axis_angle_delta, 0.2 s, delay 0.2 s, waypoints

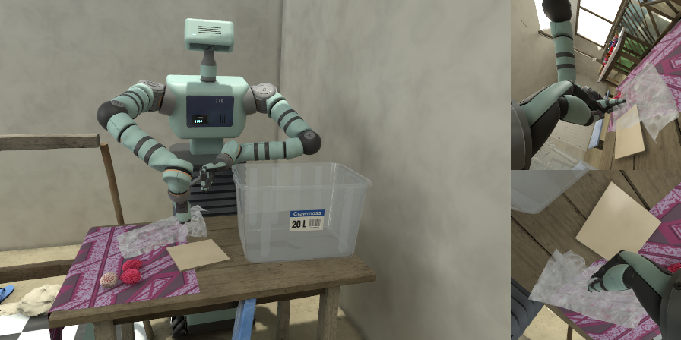R 466 -135 689, -86 1 -50, 50 3 -86, 0, tips 8 36 105, 15 42 105, 5 37 53. L 407 -58 758, 53 -24 -81, -43 75 -50, 0, tips 12 -38 103, 18 -43 106, 3 -41 105. Camera 1529 -192 1109, -93 26 -24, 26 97 2

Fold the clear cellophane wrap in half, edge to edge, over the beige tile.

right position: 0.1 0.1 0.1; rotation: 0.50 -0.05 -0.86 0.4; gripper: 0.1; thumb: 0.6 1.5 -0.4; index: 0.2 -1.2 -0.5; middle: 0.0 0.0 0.0
left position: 0.0 0.0 0.0; rotation: -0.96 -0.24 -0.11 0.1; thumb: 0.1 0.0 0.0; index: 0.0 0.3 -0.1; middle: 0.0 0.0 0.0
